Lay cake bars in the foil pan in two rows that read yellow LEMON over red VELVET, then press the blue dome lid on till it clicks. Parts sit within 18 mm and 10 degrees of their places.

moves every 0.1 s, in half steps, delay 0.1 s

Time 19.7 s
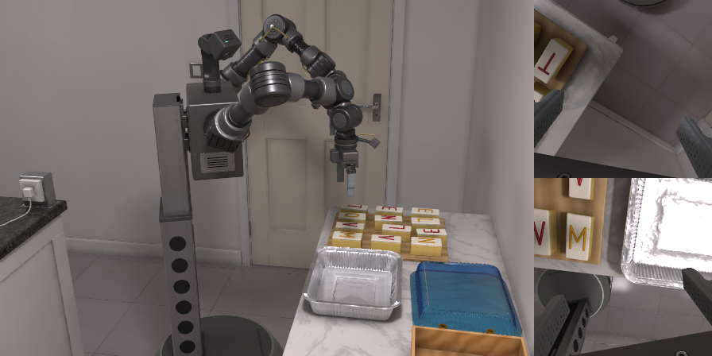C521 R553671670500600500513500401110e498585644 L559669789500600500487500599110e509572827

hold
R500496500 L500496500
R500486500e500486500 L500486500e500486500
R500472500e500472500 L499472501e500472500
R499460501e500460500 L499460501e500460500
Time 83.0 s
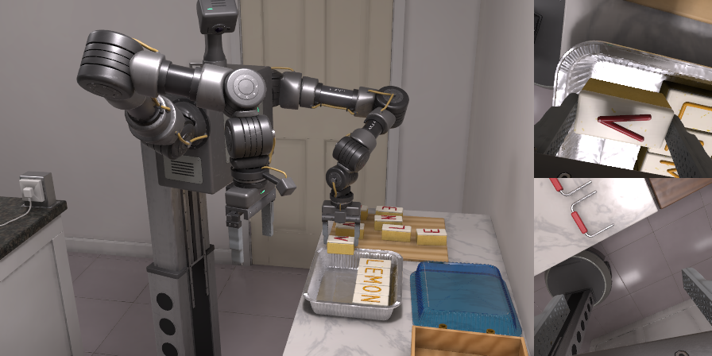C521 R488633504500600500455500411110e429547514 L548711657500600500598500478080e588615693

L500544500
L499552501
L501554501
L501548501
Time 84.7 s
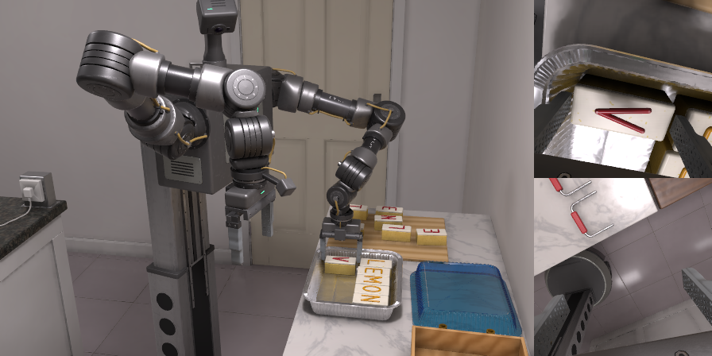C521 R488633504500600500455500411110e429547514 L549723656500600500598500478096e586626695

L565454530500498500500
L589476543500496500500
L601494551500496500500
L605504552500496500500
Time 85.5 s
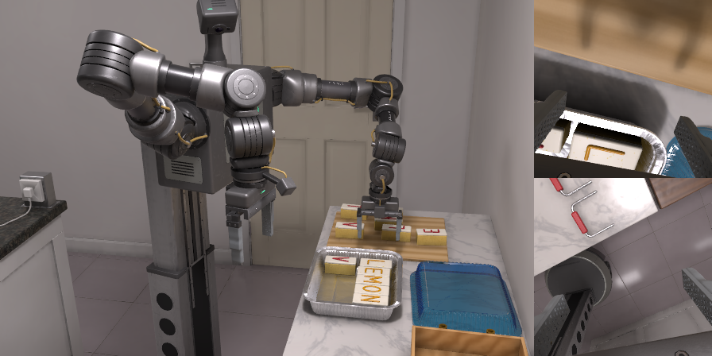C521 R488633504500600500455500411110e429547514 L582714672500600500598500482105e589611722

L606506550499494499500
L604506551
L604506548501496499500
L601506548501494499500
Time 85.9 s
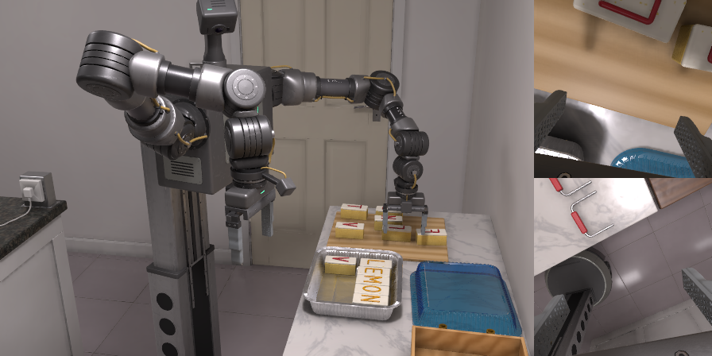C521 R488633504500600500455500411110e429547514 L604715683499600500599500485105e588610729

L596504545
L576504536500496500500e502504482
L553504525e502498479
L529502514500498497500e503502489
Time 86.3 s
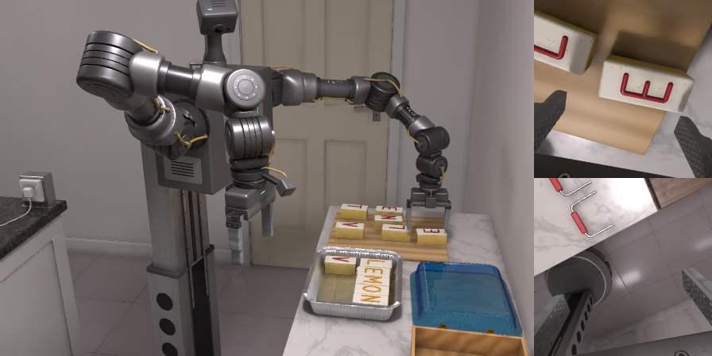C521 R488633504500600500455500411110e429547514 L624717692499600500599501488105e588611727

Le501502499
L500500500
hold
hold
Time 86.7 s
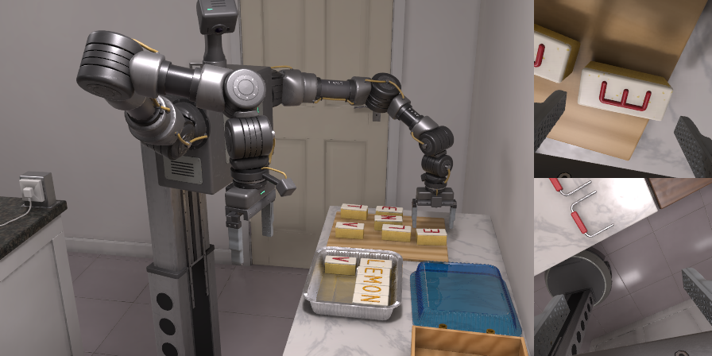C521 R488633504500600500455500411110e429547514 L627717694500600500599500489105e588612726

hold
L500512500
L500524500
L499534499
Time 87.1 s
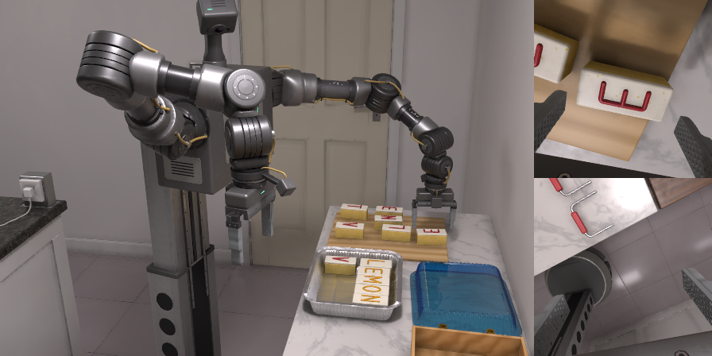C521 R488633504500600500455500411110e429547514 L627718694500600500599500489105e588612725

L499536499
L500532500
L500520500500500500475
hold
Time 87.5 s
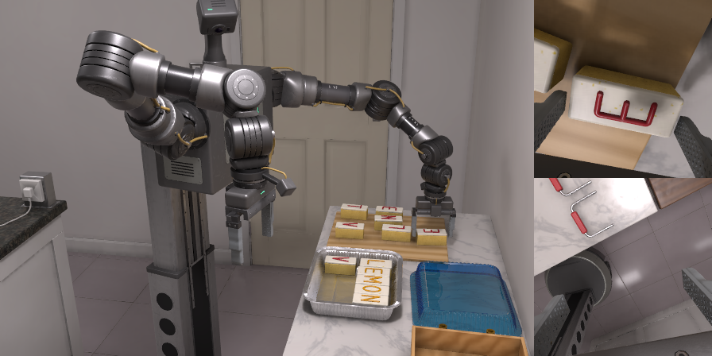C521 R488633504500600500455500411110e429547514 L627725694500600500599500489105e588617723

L500502500
L500500500
hold
hold
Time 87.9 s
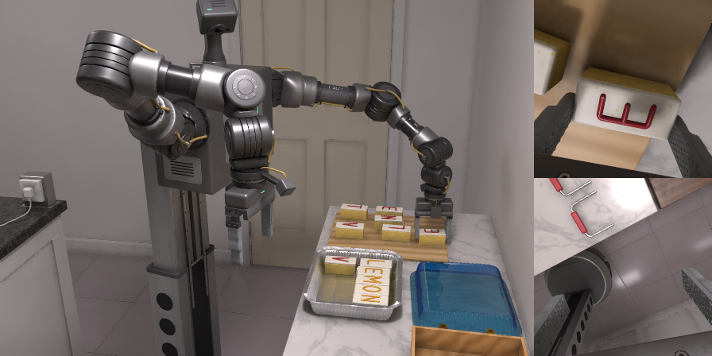C521 R488633504500600500455500411110e429547514 L627726693500600500599500489084e588618722

hold
L501500501500500500497
hold
L500490500
L500478500
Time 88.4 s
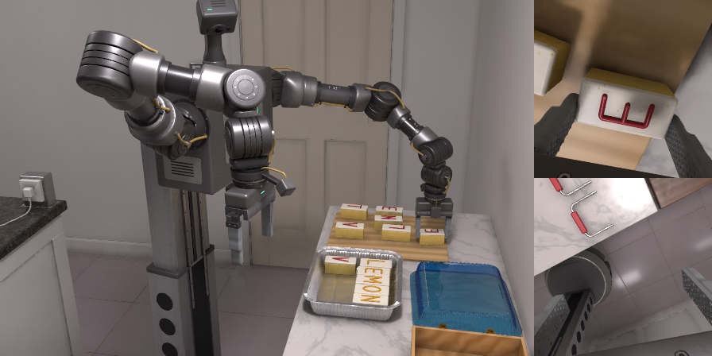C521 R488633504500600500455500411110e429547514 L627726694500600500599500489080e588618722

L500450500
L497434500
L497452500
L499484501
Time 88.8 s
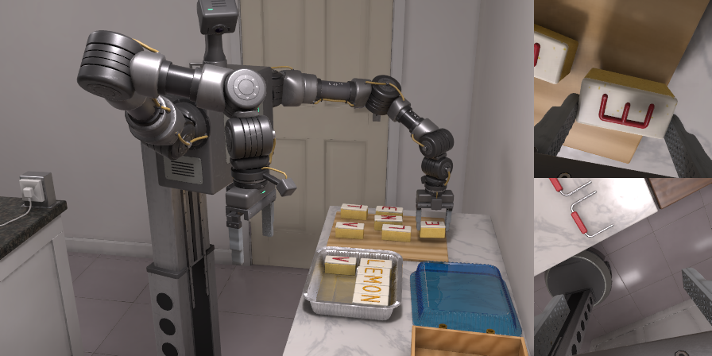C521 R488633504500600500455500411110e429547514 L627717693500600500599500489079e588612726

L500500500
hold
L500500500
hold
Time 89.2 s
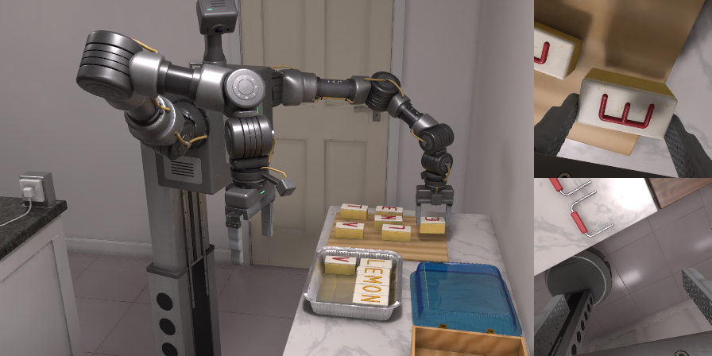C521 R488633504500600500455500411110e429547514 L627715693500600500599500489079e588611726

hold
hold
hold
L500492500
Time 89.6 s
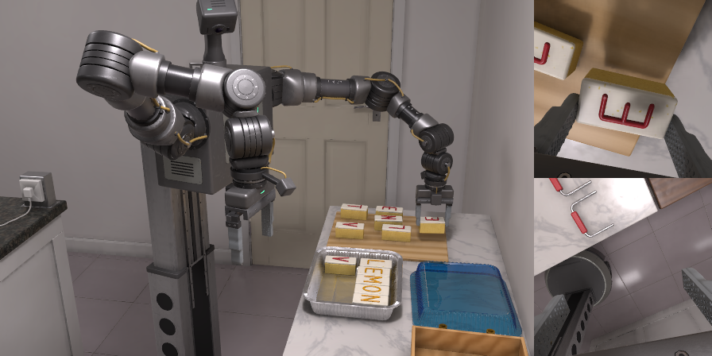C521 R488633504500600500455500411110e429547514 L627715694500600500599500489079e588611726

L500482500
L500468500
L496460498
L479472489500506500500
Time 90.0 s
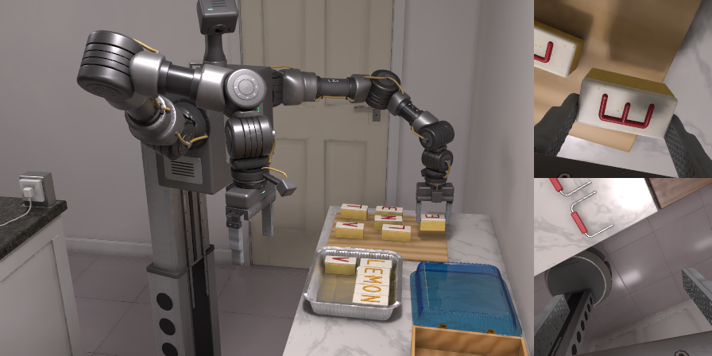C521 R488633504500600500455500411110e429547514 L627712694500600500599500489079e588609728

L461490479500514500500
L452502474500526500500
L449502471500538500500
L449502471500546500500
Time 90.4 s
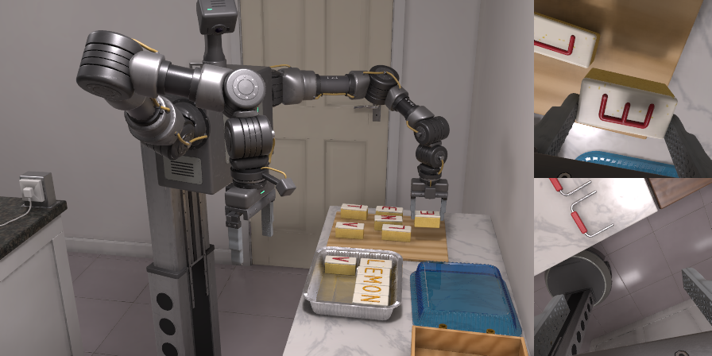C521 R488633504500600500455500411110e429547514 L620708690501600500598500479079e588606730

L447500470500550500500
L447500470501552501500e503488486
L447500470501554501500e504488483
L447502470499558501500e503490486
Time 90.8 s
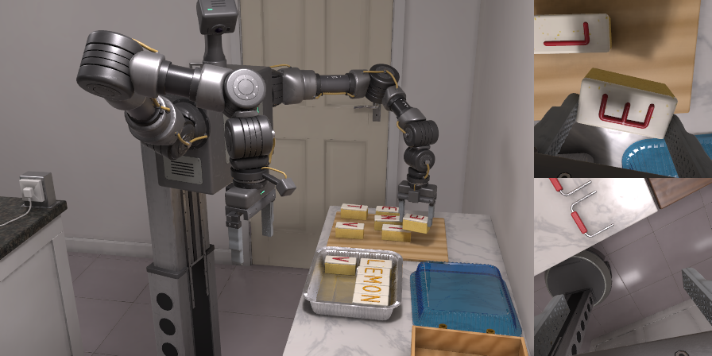C521 R488633504500600500455500411110e429547514 L610709684501600500585500447079e588605729

L447502470499560501500
L449502471500562500500
L449500471500564500500
L446500471500564500500
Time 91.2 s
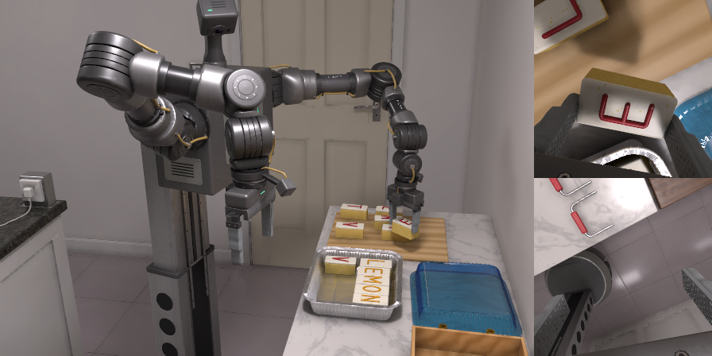C521 R488633504500600500455500411110e429547514 L599709677500600500554500416079e589603725

Re501500499 L447500470500564500500e502510479
L449502471500566500500e502514479
L449502471501566501500e504508472
L449502471499568501500e503502462
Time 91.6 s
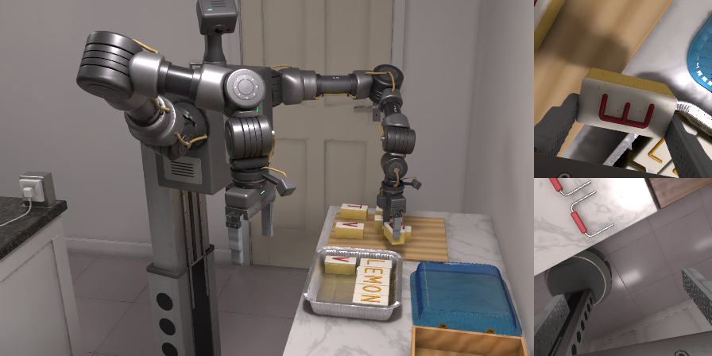C521 R488633504500600500455500411110e429547514 L588709671501600500509500400079e590604721

L447502470500568500500
L447500470500568500500
L446502471500566500500
L449500471500566500500
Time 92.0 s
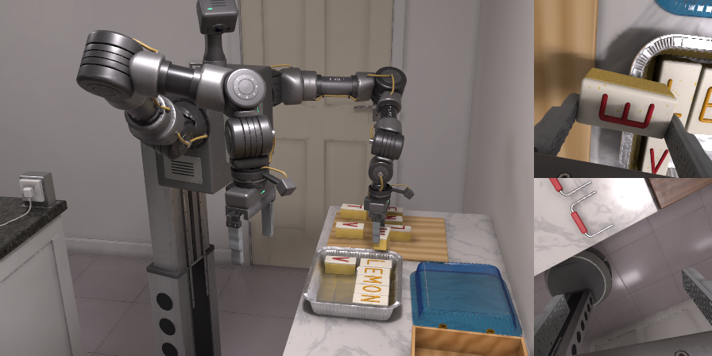C521 R488633504500600500455500411110e429547514 L577710665500600500461500408079e590605712

L449500471500564500500
L449500471499564501500e496498446
L447502470500564503500
L449500471500560500500
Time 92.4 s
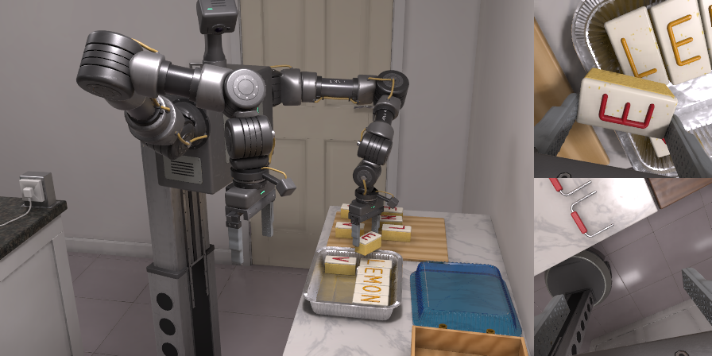C521 R488633504500600500455500411110e429547514 L566710658500600500423500437079e590605702

L449500471500558500500
L450502473500556500500
L453502473500554500500
L457500477500552500500
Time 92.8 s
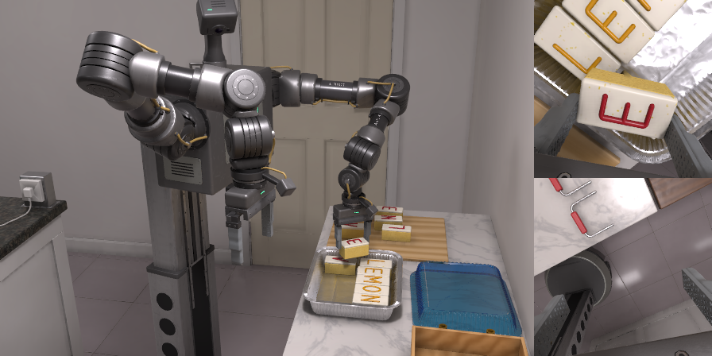C521 R488633504500600500455500411110e429547514 L555710652500600500403500475079e589606690

L464500482500548500500
L474500486500544500500
L483500491500540500500e493494474
L492500494500524500500
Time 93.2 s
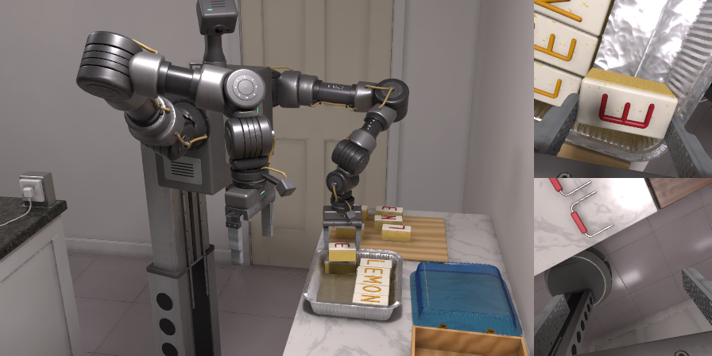C521 R488633504500600500455500411110e429547514 L548711648500600500401500511079e587607681

L499500499500508500500
hold
hold
hold
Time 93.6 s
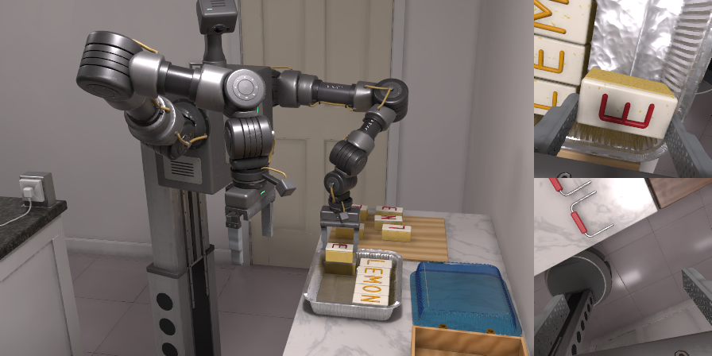C521 R488633504500600500455500411110e429547514 L547711647500600500403500522079e586607678

L499512501
L499528501
L499544501
L500552500
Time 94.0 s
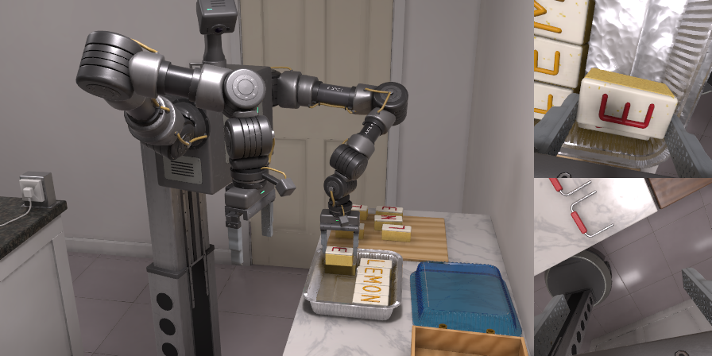C521 R488633504500600500455500411110e429547514 L546715647500600500402500522079e586609678

L501552501e497554514
L500546503e496558522
L501536504
L500524506
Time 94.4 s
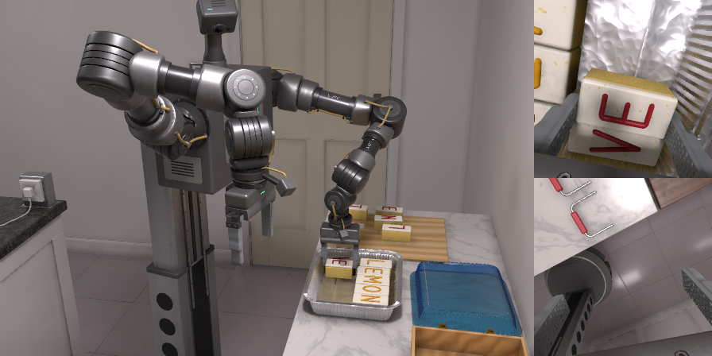C521 R488633504500600500455500411110e429547514 L547725648500600500402500522079e585620681

L500514503
L500506500499500501517
hold
L500502500500500500500
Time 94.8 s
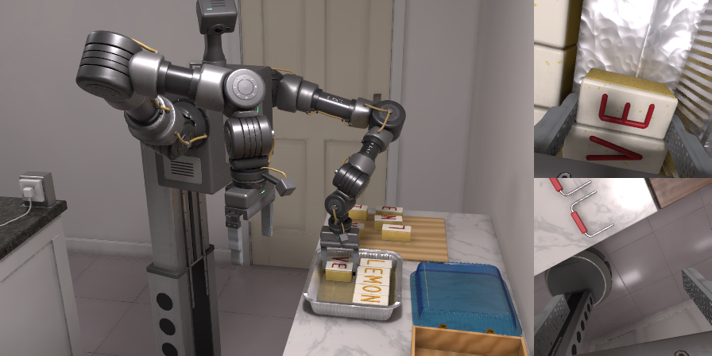C521 R488633504500600500455500411110e429547514 L547728648500600500402500522085e584624682

hold
L501498501
L501488501
L501474501
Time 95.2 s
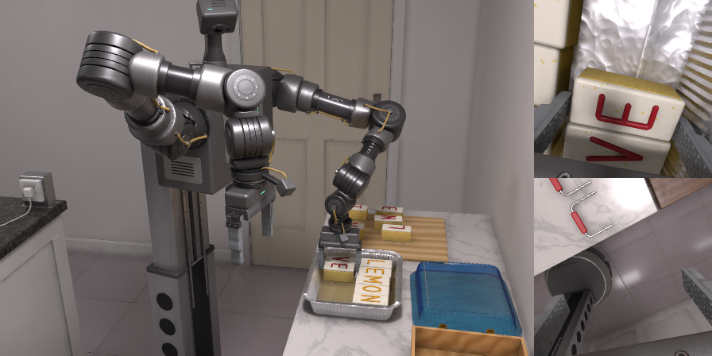C521 R488634504500600500455500411110e429547514 L547728648500600500402500522096e584624682

L500454500
L504440504500500500514
L522440524
L543454547
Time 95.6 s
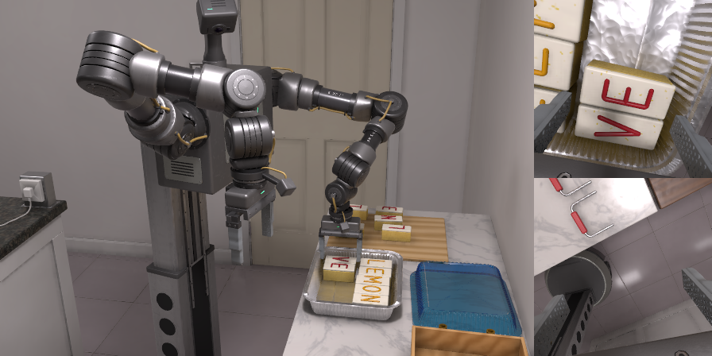C521 R488633504500600500455500411110e429547514 L547718649500600500402500522098e586617683

L561476566
L569496575500502500500
L575504578500502500500
L573506577
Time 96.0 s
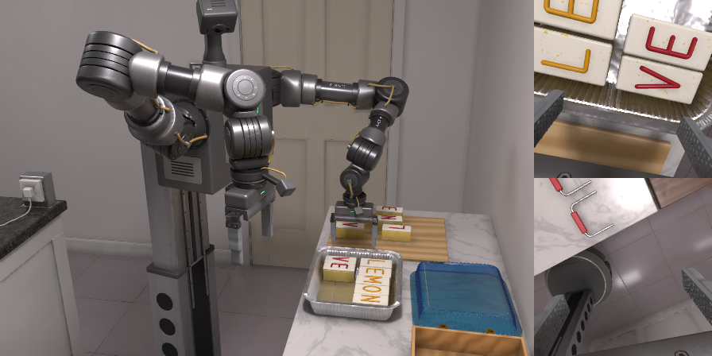C521 R488633504500600500455500411110e429547514 L560713663500600500403500523110e590610701

L571506576500502500500e493502616
L569506575
L572506578500502500500
L573506577
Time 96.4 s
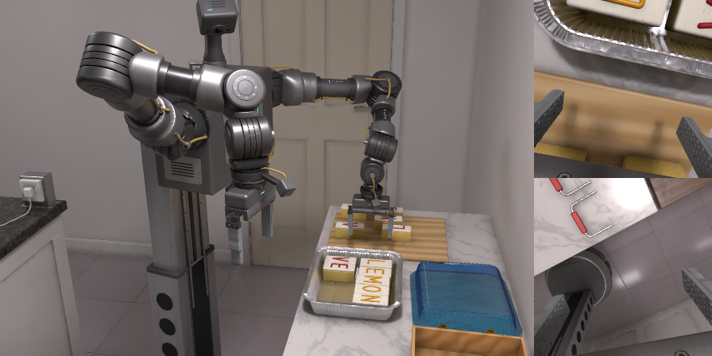C521 R488634504500600500455500411110e429547514 L575715679500600500403500524110e589610724

L573508577500502500500
L573508577
L571506574e476508560
L565504568
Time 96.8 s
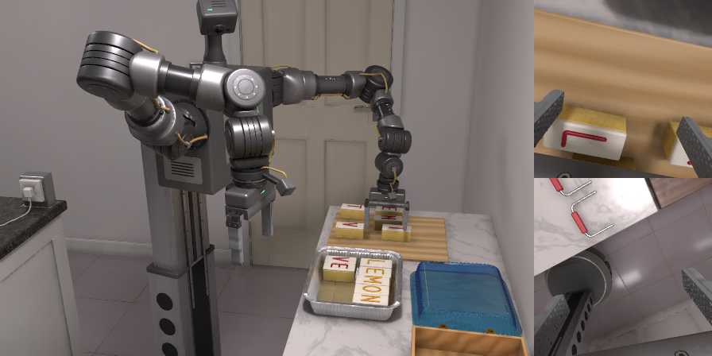C521 R488633504500600500455500411110e428547514 L591716695500600500403500525110e585608740

L550504554500502500500
L537502537
L519500518
L507500505
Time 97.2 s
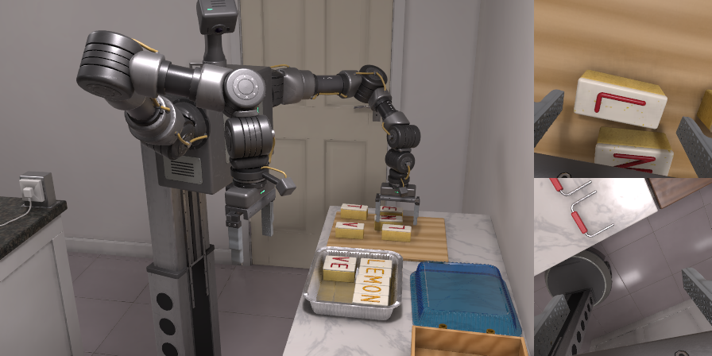C521 R488633504500600500455500411110e429547514 L601717705499600500403499526110e581609748

hold
hold
L499512499
L499524499
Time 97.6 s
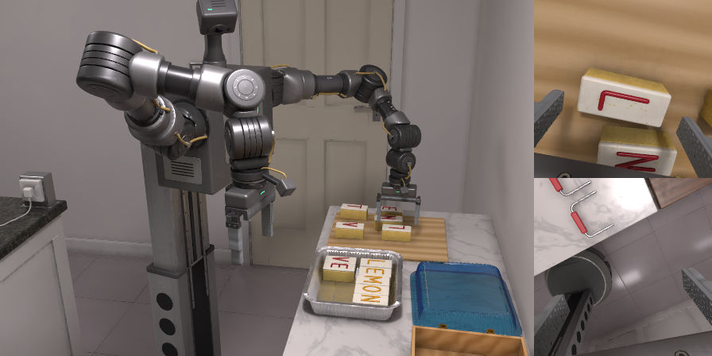C521 R488633504500600500455500411110e429547514 L601717705500600500403500526110e581609748

L500534500
L500536500
L500530500
L499520501500500500470
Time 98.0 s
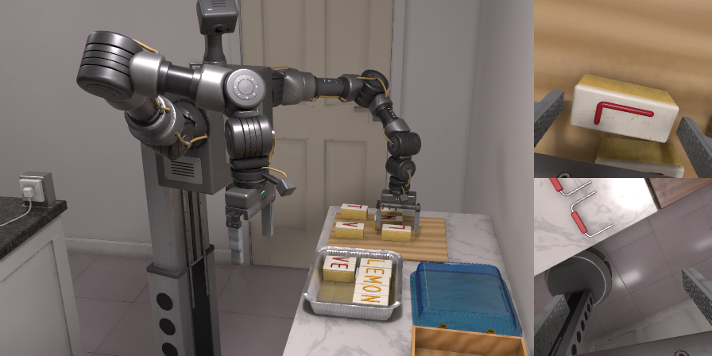C521 R488633504500600500455500411110e429547514 L601724705499600500403499526110e582613746

L499510499
hold
L500500500
hold
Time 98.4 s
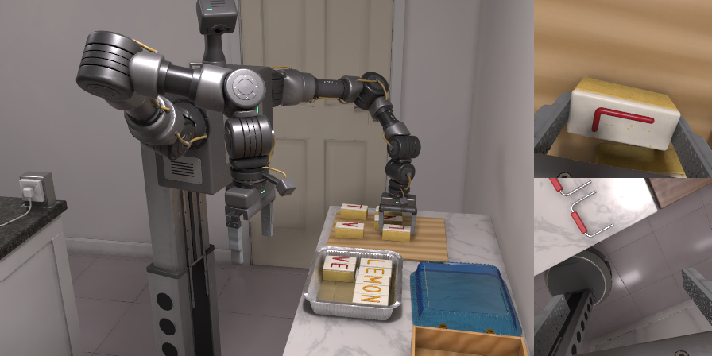C521 R488633504500600500455500411110e429547514 L601726705500600500403500526087e582614745

hold
L501498501
L500490500
L500478500
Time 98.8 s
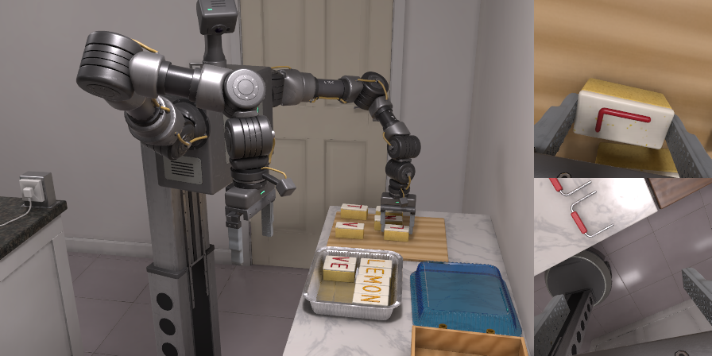C521 R488633504500600500455500411110e429547514 L601726705500600500403500526081e582614746

L500452500
L499430499
L492430491501494499500
L482444481501484499500
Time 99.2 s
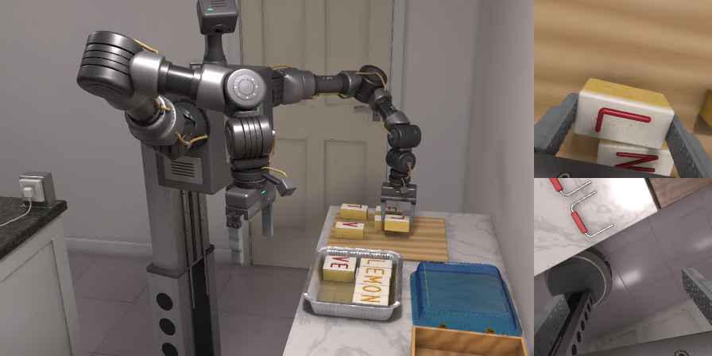C521 R488633504500600500455500411110e429547514 L601715705500600500403500525081e581609749

L473464468500472500500e508478488
L466478455499460501500e511488479
L462490450500452500500
L458498449501446501500
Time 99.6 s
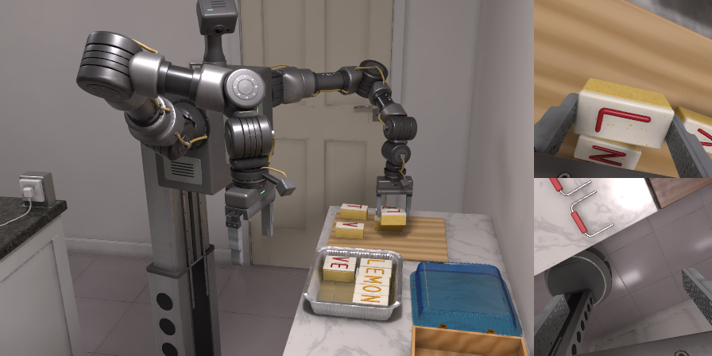C521 R488633504500600500455500411110e429547514 L595708697500600500400500503081e582605747

L457500450500444500500
L460502450500442500500
L460502450500438500500
L460502450500436500500
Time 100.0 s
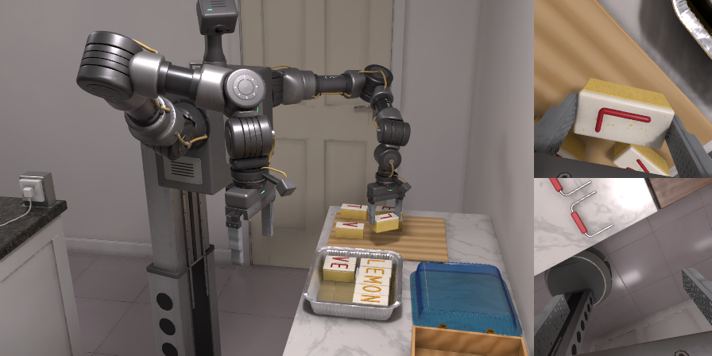C521 R488633504500600500455500411110e429547514 L586708687500600500407500462081e585607740

L458502449500434500500
L458502449500432500500e513510447
L458502449499430501500
L458502449500430500500
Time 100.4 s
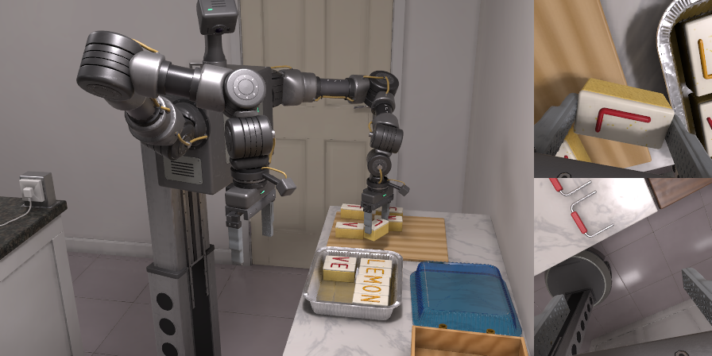C521 R488633504500600500455500411110e429547514 L578709676500600500435500424081e588610730

L460502450500430500500
L460502450500430500500
L458502452500428500500
L458502449500428500500e503512432
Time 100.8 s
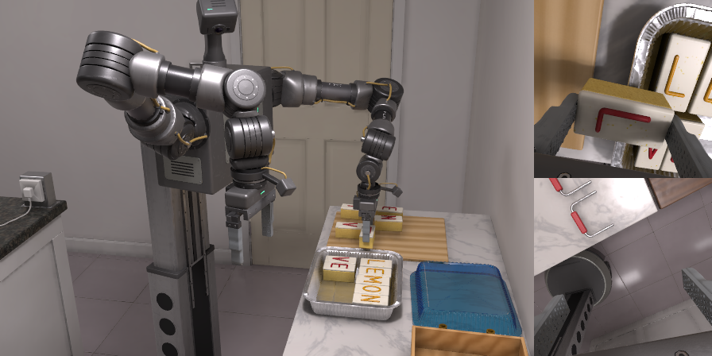C521 R488633504500600500455500411110e429547514 L569709666500600500481500402081e589614718

L458502449500430500500e503498427
L458502449500430500500e502492425
L460500450500432500500e496500428
L458500449500432500500e492508429
